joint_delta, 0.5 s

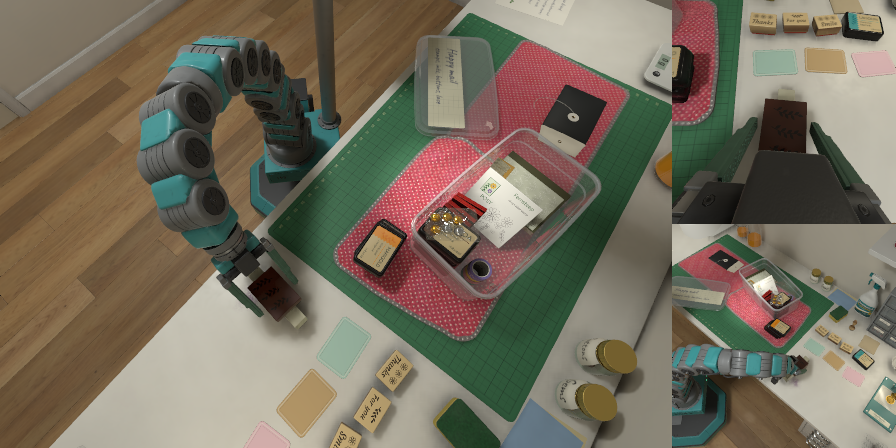R joints 15 7 1 14 26 27 -52, 660 -18 810, 46 36 -81, 62 -79 0, 77. Torso joints 172. Camera 801 97 1459, -39 3 -92, 12 99 -2

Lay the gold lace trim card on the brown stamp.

R502496508493499510506503
